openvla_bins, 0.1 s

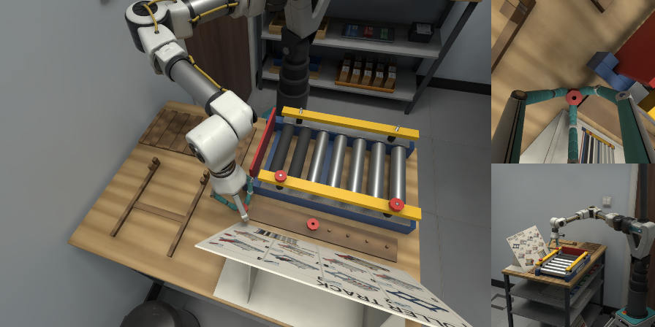R -11 126 728, 19 57 80, 97 2 -24, 25, tips 0 -18 198, 17 10 199, -17 10 199. Base. Camera 683, -7 -57 -82

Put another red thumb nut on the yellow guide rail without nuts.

128 124 123 128 127 127 15 128 128 128 128 128 128 128 128 128 128 128 128
